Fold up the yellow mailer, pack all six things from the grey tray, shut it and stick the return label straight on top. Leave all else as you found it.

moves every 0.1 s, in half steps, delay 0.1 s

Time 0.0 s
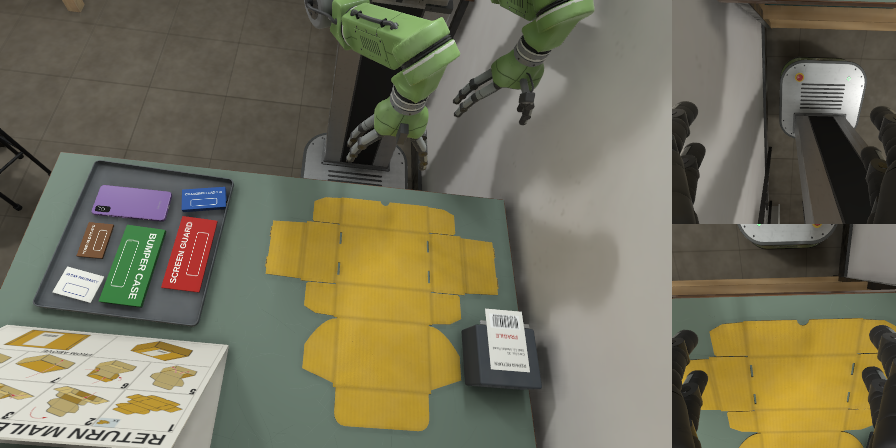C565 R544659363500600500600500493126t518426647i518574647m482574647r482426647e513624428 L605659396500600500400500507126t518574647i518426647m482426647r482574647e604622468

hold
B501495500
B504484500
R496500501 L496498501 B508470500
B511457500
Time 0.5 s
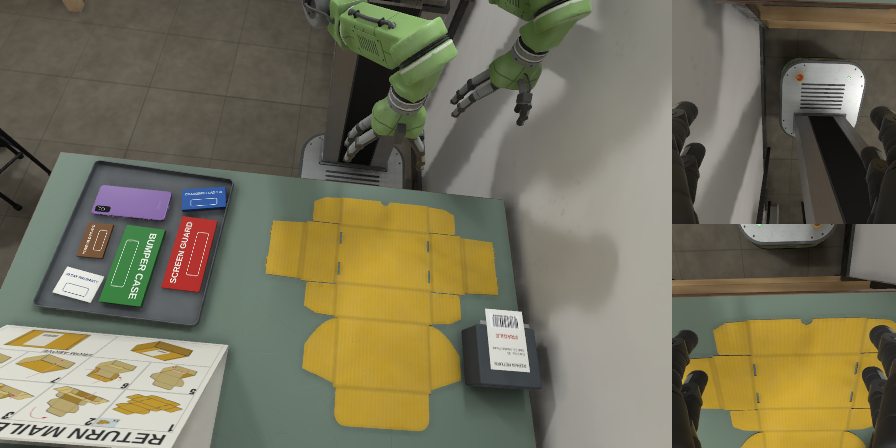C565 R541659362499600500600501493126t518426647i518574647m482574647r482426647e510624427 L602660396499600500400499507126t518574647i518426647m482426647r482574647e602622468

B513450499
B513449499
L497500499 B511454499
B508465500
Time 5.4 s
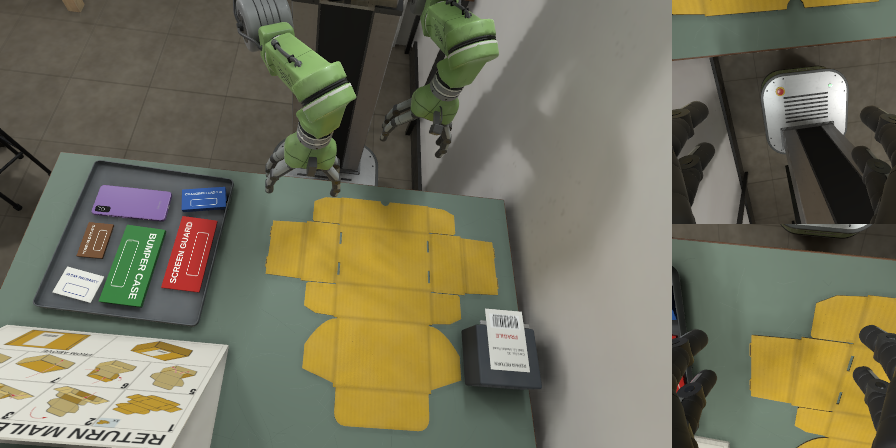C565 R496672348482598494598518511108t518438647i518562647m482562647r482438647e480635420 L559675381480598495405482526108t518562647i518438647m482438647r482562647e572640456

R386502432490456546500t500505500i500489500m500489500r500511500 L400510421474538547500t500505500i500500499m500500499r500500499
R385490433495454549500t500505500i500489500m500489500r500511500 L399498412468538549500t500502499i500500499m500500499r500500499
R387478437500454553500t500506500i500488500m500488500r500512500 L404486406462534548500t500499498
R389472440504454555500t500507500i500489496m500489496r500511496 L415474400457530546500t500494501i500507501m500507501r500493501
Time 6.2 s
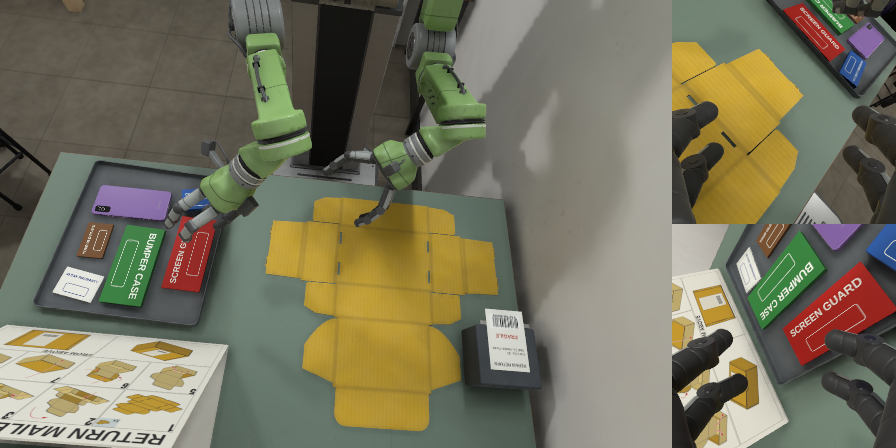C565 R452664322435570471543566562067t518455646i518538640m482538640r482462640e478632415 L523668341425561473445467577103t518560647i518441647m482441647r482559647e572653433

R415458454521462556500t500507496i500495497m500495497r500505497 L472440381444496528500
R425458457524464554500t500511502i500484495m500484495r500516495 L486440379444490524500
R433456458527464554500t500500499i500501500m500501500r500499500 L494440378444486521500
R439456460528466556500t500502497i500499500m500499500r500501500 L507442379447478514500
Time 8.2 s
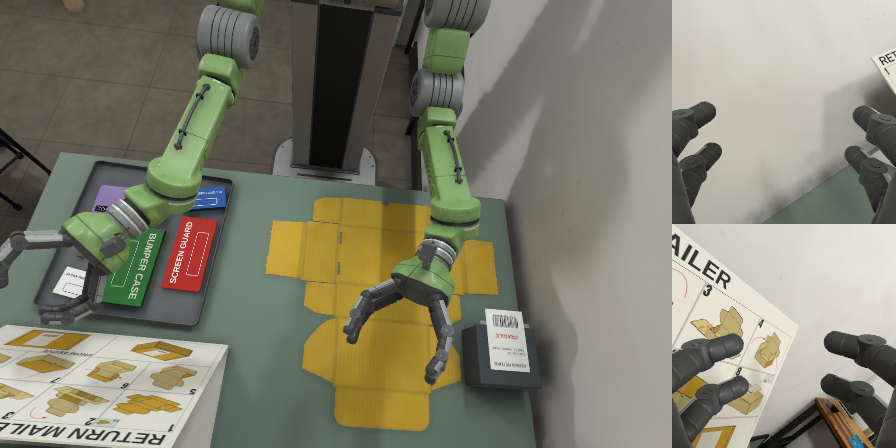C565 R409637281436494423451427547056t518464637i518536637m482536637r482464637e466632404 L534637265449494414417532546105t518560647i518440647m482440647r482560647e570650396

hold
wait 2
R499496503
R501496504 L499496503
hold
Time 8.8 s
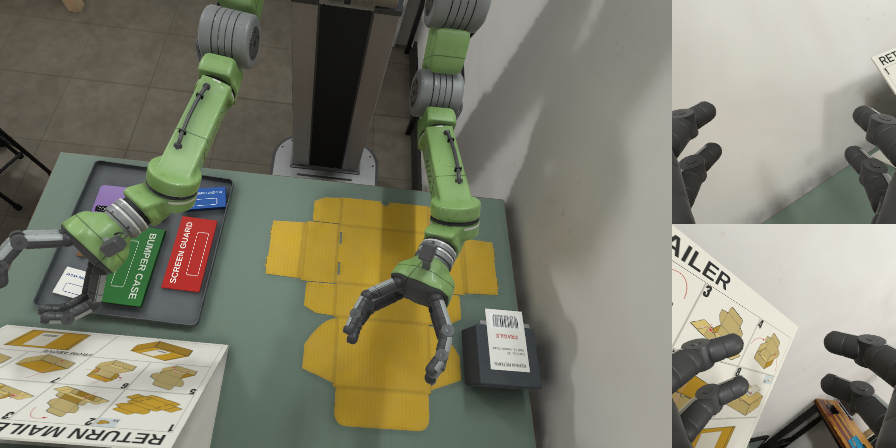C565 R410636281437494423451427547056t518464637i518536637m482536637r482464637e466632405 L534637265449494414417532546105t518560647i518440647m482440647r482560647e570650396

hold
R501496502
hold
R511498495501494502500 L509492499498494504500
R528498484502484503500 L523478491495484511500
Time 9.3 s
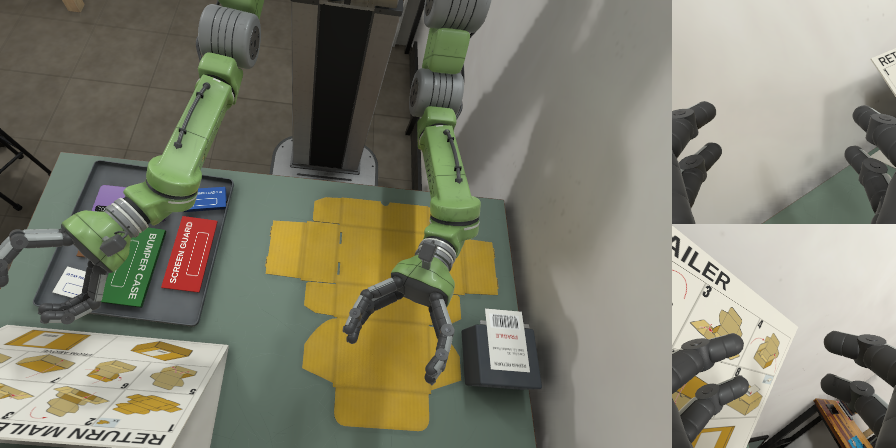C565 R410636281437494423450427547056t518464637i518536637m482536637r482464637e466632405 L534636265450494414417532546105t518560647i518440647m482440647r482560647e570650396

R549500472506474505500 L542466484491474518500
R570504460510462510500 L560456478489462527500
R591510455513450513500 L579456480488454532500
R609518457516442513500 L592460486489448537500
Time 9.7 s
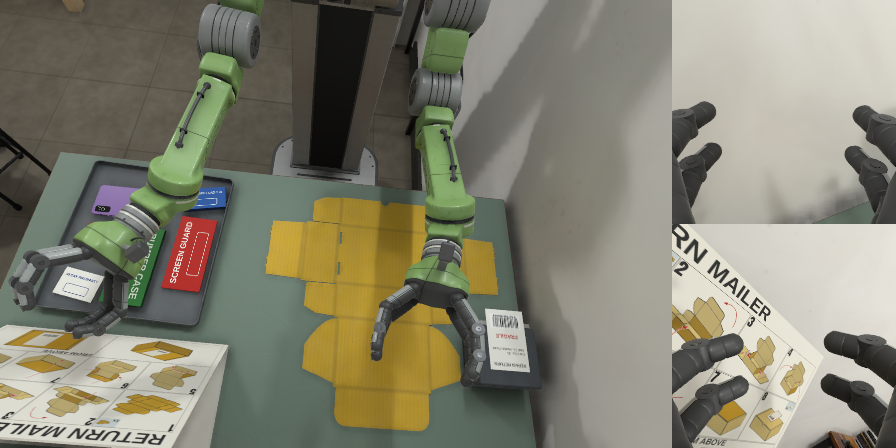C565 R422637273456495410446422531056t518464637i518536637m482536637r482464637e466632405 L545628261471482406405520525105t518560647i518440647m482440647r482560647e569650396

R620528469519438514500 L600472497490444538500
R624536483521436513500 L604484511493442539500
R623544499523438513500 L604500521499442537500
R618552514526438514500 L604514528503442537500
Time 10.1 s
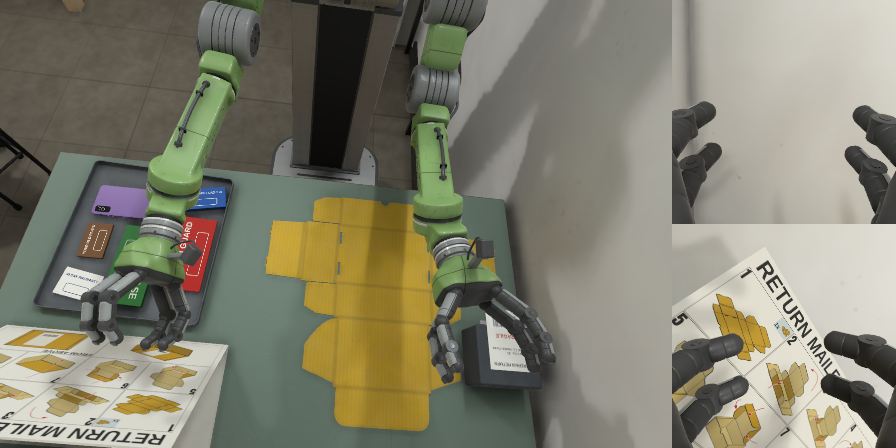C565 R449644267498506400448415496056t518464637i518536637m482536637r482464637e466630405 L568624261516474405401494486105t518560647i518440647m482440647r482560647e568649397

R613548520522442521500 L600526533509442535500
R606536517515446533500 L596536534517442532500
R601526516508448543500 L585550536526446531500
R593524519503450547500 L570562542533450534500
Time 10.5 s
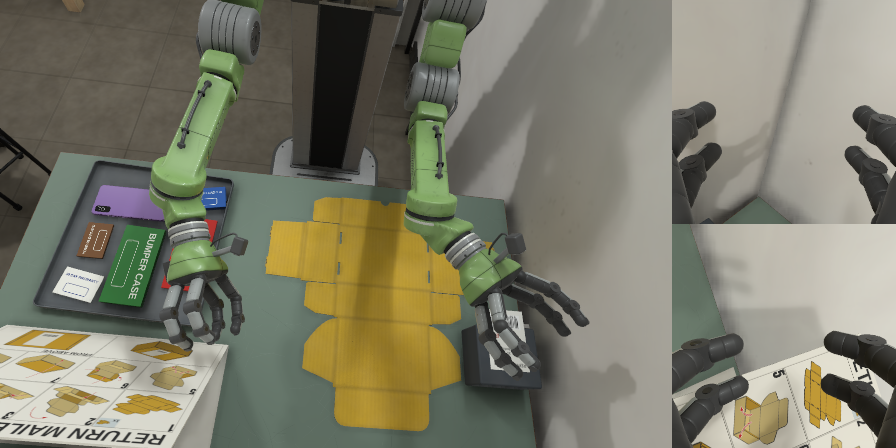C565 R473653271533523408473409468056t518464637i518536637m482536637r482464637e467629404 L590631268557490418419476447105t518560647i518440647m482440647r482560647e566647396

R589524524500450546500 L549570551539454536500
R582524529498450547500 L527576557543462538500
R576526533498450547500 L524580564544466540500
R571526536497448546500 L535576568544466543500
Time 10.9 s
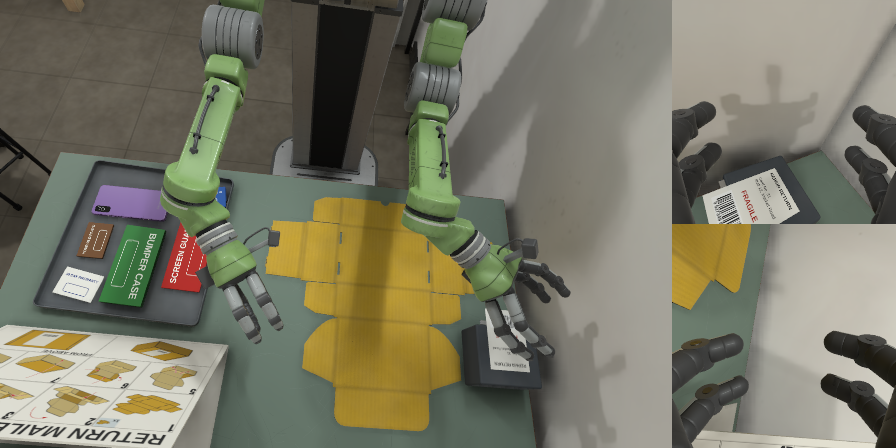C565 R492660277553537424518407467056t518464637i518536637m482536637r482464637e468629401 L599648279576527441445477420105t518560647i518440647m482440647r482560647e565644392

R565526538496448544500 L545570573542464544500
R559530540496448544500 L545566576540466545500
R551530543496448544500 L533560577540470548500
R543528546495448542500 L519552577538472552500
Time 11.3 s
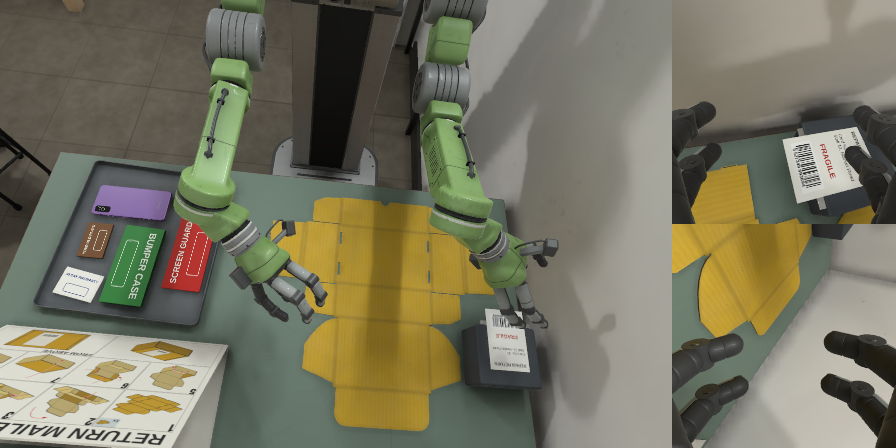C565 R505667285563554444556419485056t518464637i518536637m482536637r482464637e470628398 L608664296572564472472489404105t518560647i518440647m482440647r482560647e568640389

R534526547494448541500 L502542574533474555500
R528528549494446541500 L485532571531478559500
R521526549495446539500 L475526556524484556500
R514524546495446539500 L470532535518486551500
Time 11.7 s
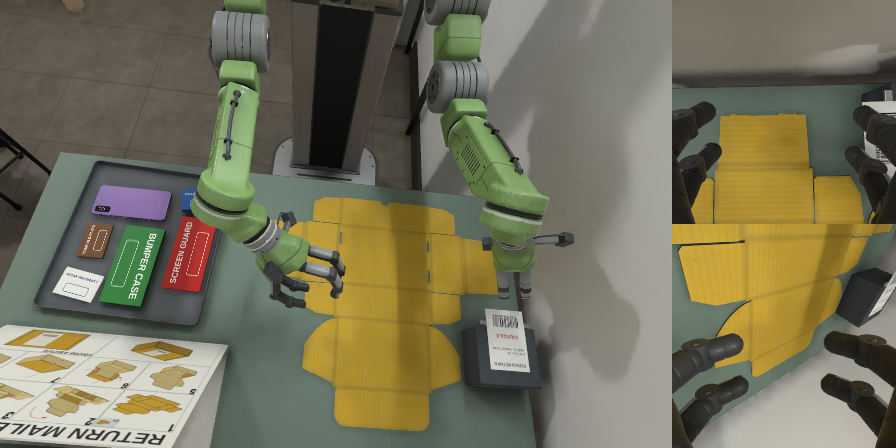C565 R512674297560573468580443519056t518464637i518536637m482536637r482464637e474626395 L605674312538593501490505401105t518560647i518440647m482440647r482560647e575634387

R508522543496444537500 L474542515511490538500
R500518543496444537500e514474481 L485546496
R495516542496446537500 L495536489
R488512540498444536500 L498514494
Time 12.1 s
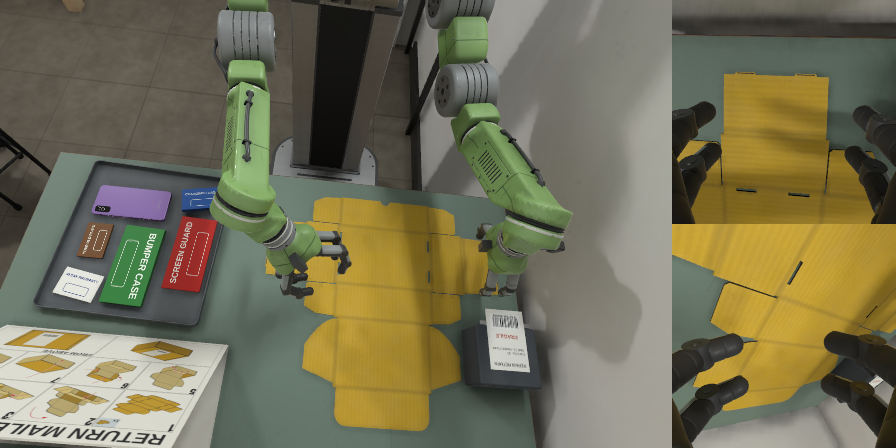C565 R513678305550585485578463550056t518464637i518536637m482536637r482464637e476623393 L601683313522597508494509401105t518560647i518440647m482440647r482560647e578634385

R484508537499444534500 L499502503498500501500
R478504535500444536500
R475502531500444536500 L499498503
R472496526502444535500
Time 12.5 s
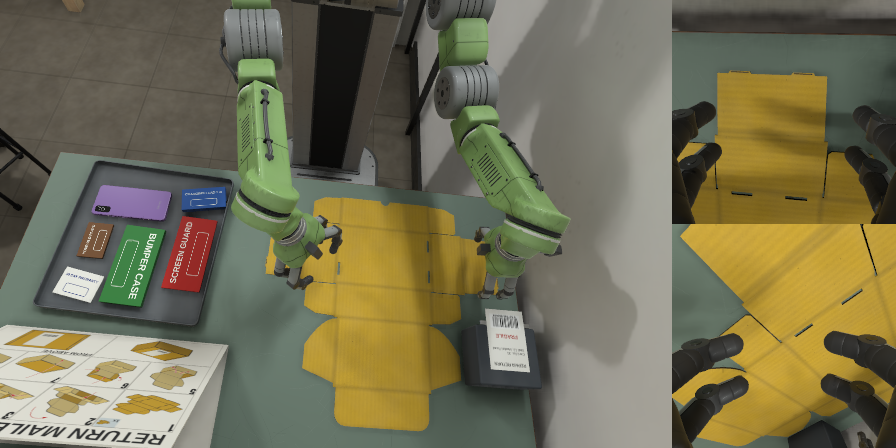C565 R507681314526597501554484583056t518464637i518536637m482536637r482464637e480620390 L601684313521598507494509401105t518560647i518440647m482440647r482560647e578635384

R468490524504442534500
R463486520505442535500
R465494509505450533500
R470514489504460527500 L499496503
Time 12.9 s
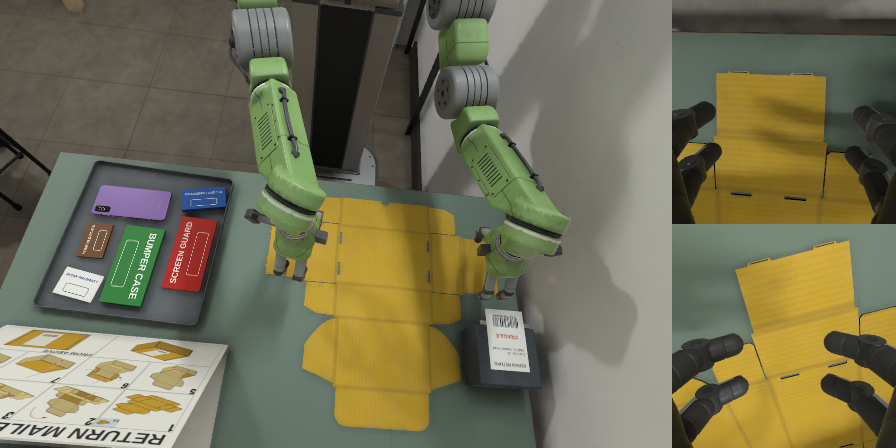C565 R500679317502600509523491597056t518464637i518536637m482536637r482464637e483618388 L601684312521598507494509401105t518560647i518440647m482440647r482560647e578635384

R478532474502472518500
R487540467
R494532473
R497514488
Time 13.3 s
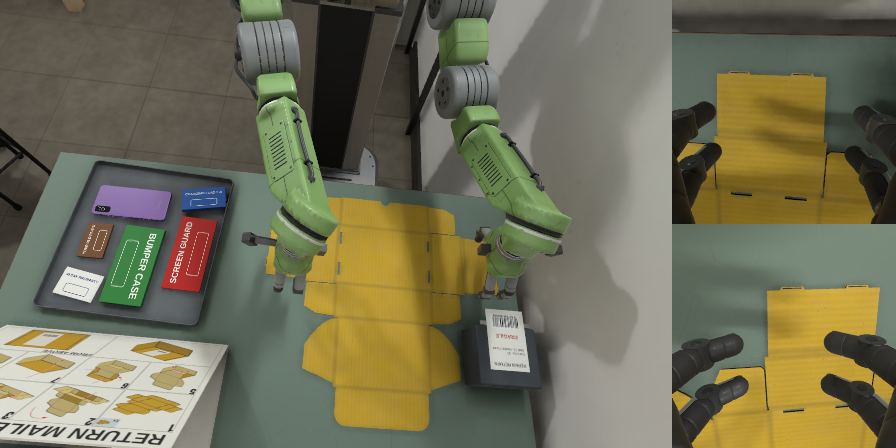C565 R496686312490599511508490599056t518464637i518536637m482536637r482464637e486618382 L601684312521598507494508401105t518560647i518440647m482440647r482560647e578635384

hold
hold
hold
hold
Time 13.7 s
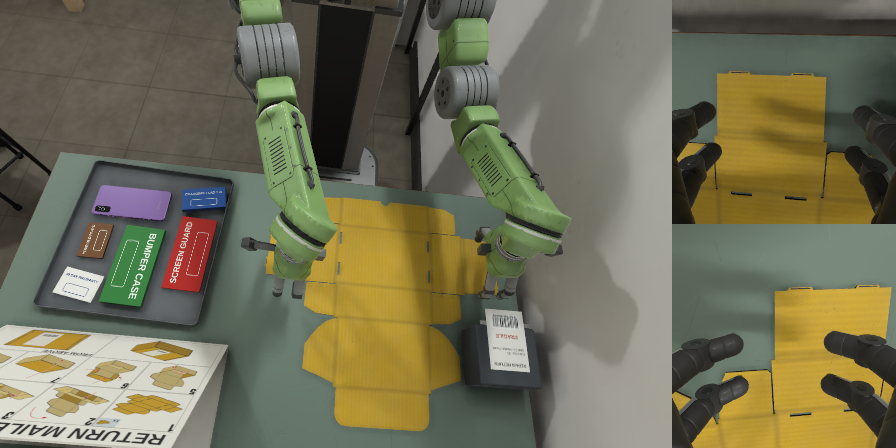C565 R496687311490599510508491599056t518464637i518536637m482536637r482464637e486619380 L601684313521598507494508401105t518560647i518440647m482440647r482560647e578635384

hold
R497502499
R498500501
hold
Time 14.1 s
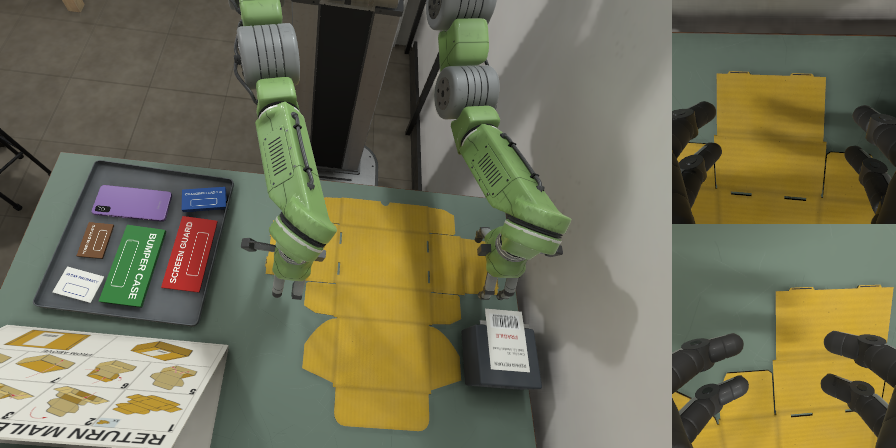C565 R496687311490599510508491599056t518464637i518536637m482536637r482464637e486619380 L601684312521598507494509401105t518560647i518440647m482440647r482560647e578635384

hold
hold
R498518508 L497518502
R498536516 L497536502
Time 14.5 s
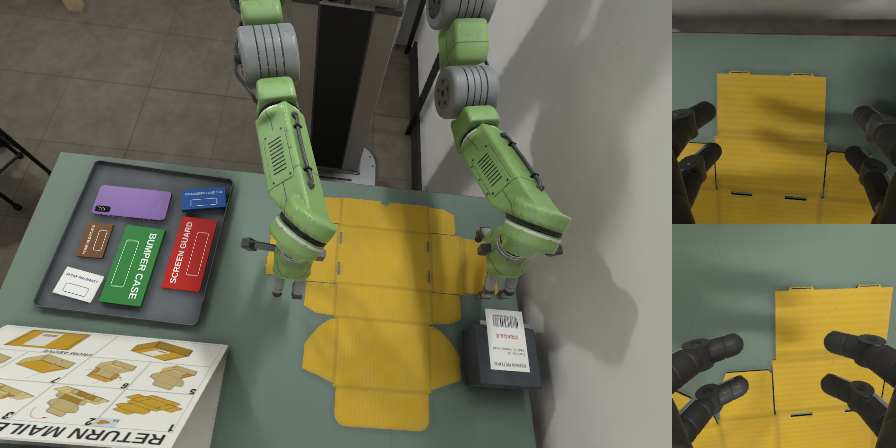C565 R496687311490599509508491599056t518464637i518536637m482536637r482464637e486619380 L601684313521598507494508401105t518560647i518440647m482440647r482560647e578635384

R498544518 L498544504
R498540516 L498540504
R499534513 L497532502
R498528508 L498524501
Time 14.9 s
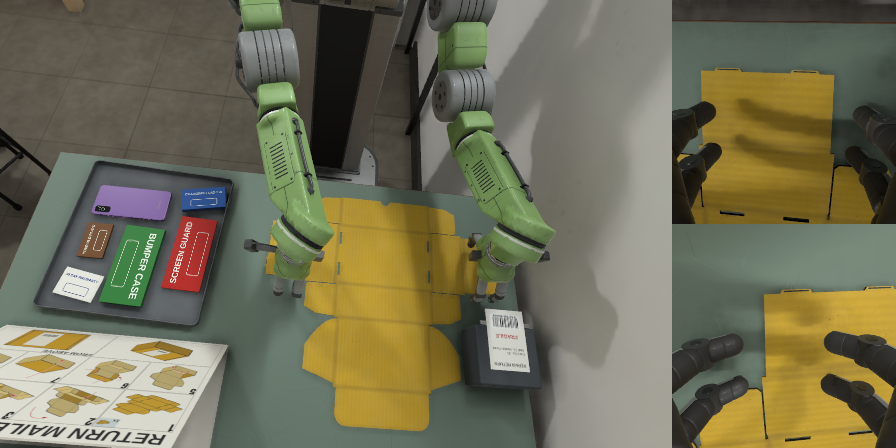C565 R496697314490599510508491599056t518464637i518536637m482536637r482464637e486623383 L601694313521597507494509401105t518560647i518440647m482440647r482560647e578638385

R499522503498498501500 L499520503499500498500
R498520501 L499520503
R498512501 L498512504
L499512506
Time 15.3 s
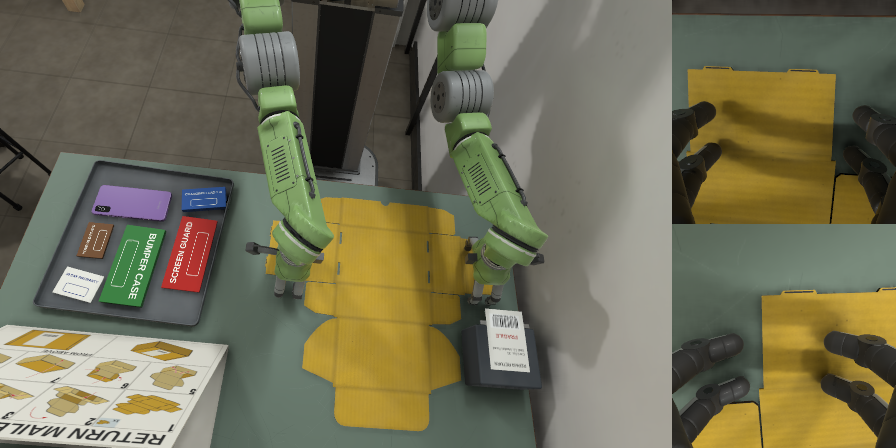C565 R496700314490599509507492599056t518464637i518536637m482536637r482465636e486625383 L601697312522597506494507400105t518560647i518440647m482440647r482559647e578639385

hold
Rr500498502
R500506507 L499508506
R501502523 L501506519
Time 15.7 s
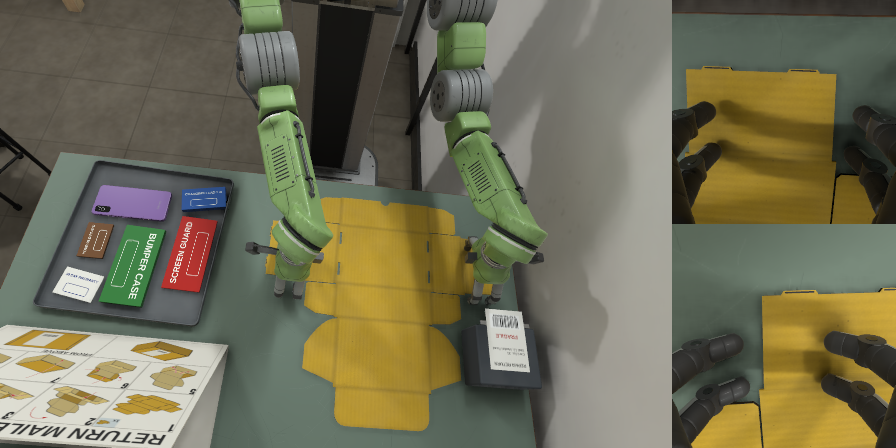C565 R496701314490599508507493599056t518464637i518536637m482537637r482465635e486625383 L601697313521598505494506400105t518560647i518440647m482440647r482559646e578640386

R502500542503500501500 L500502536
R503502558r500499502 L503502554
R503502565r500500502 L504500563r500495501
R503504568 L505500564r500494502
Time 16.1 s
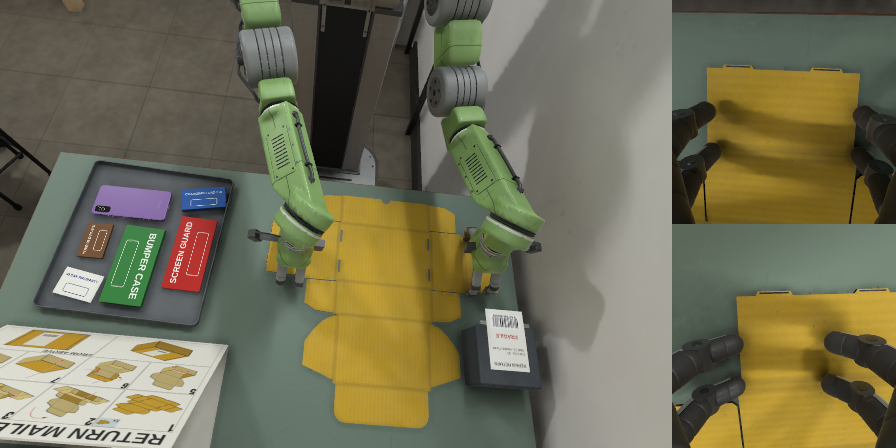C565 R497700322490599508508493599056t518464637i518536637m482537637r482461637e485628390 L601697320521598505494507400105t518560647i518440647m482440647r482565646e577642391

R503504565r500503501 L505502564r500493502
R504504563 L506502562
R502506564r500504500 L506502562r500494501
R503506565 L504502563r500494501
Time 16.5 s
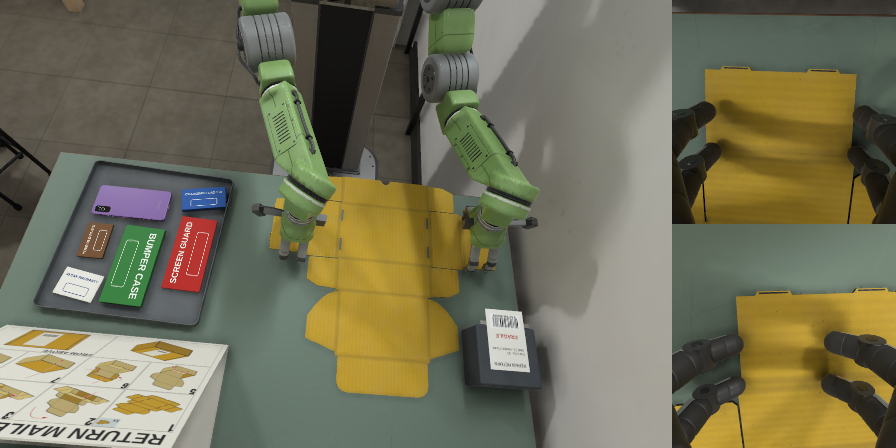C565 R498700334490599508508493599056t518464637i518536637m482537637r482461637e483632402 L602697332521598505494507400105t518560647i518440647m482440647r482562647e576645403

R503504565r500504500 L504502563r500494501
R503504565 L504502563r500494501
R504504563 L504504563r500494501
R502504557 L505504557
